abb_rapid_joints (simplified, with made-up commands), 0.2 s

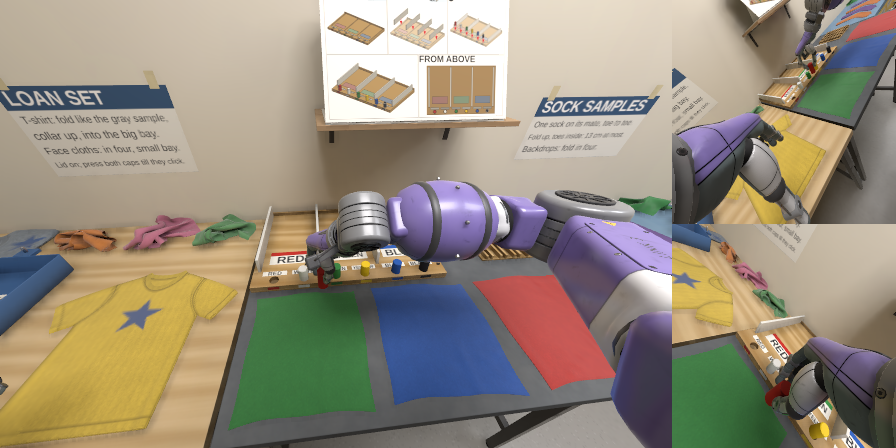R joints 98 60 -77 129 46 -77 67, 482 -171 117, 0 0 -100, 100 7 0, 17, tips 15 30 124, 24 62 125, 6 62 125, -10 43 55. L joints 56 99 -26 123 114 -53 -27, 400 300 202, 0 0 -100, -64 77 0, 96, tips 15 12 123, 21 -106 124, 4 -106 125, -13 -107 122. Torso joints 399. Base. Head -28 36. Camera 174 -41 494, 71 -38 -59, -47 -88 0
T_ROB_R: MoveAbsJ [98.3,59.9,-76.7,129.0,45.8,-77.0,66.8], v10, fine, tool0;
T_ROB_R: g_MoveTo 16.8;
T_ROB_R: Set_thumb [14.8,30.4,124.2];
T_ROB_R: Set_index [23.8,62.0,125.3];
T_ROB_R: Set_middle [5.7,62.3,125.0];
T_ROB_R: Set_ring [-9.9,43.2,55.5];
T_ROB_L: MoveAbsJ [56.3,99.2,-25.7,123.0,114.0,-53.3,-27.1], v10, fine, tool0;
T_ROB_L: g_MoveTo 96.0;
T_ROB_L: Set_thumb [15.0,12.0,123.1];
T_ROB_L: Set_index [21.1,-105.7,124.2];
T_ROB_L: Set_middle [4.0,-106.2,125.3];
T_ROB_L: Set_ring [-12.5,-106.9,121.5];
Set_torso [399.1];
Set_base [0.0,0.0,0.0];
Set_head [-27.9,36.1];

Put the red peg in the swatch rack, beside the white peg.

T_ROB_R: MoveAbsJ [99.2,50.3,-76.6,122.2,44.3,-81.2,69.1], v300, fine, tool0;
T_ROB_R: g_MoveTo 2.1;
T_ROB_R: Set_thumb [15.8,42.2,121.1];
T_ROB_R: Set_index [22.8,56.1,123.6];
T_ROB_R: Set_middle [5.6,56.5,122.9];
T_ROB_R: Set_ring [-9.9,43.2,55.4];
T_ROB_L: MoveAbsJ [56.3,99.3,-25.8,122.9,114.1,-53.3,-27.3], v10, fine, tool0;
Set_base [0.1,-0.1,0.0];
